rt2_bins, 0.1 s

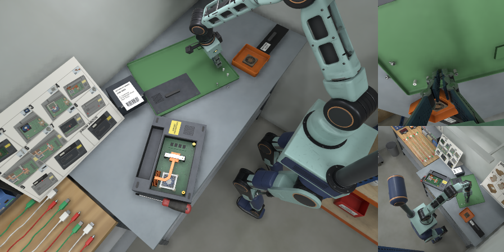R 530 -95 31, -15 -34 -93, 92 -40 0, 7. Base. Camera 177 574 884, 27 -36 -89, -79 -61 0

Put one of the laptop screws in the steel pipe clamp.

0 128 128 128 128 128 128 215 128 128 128
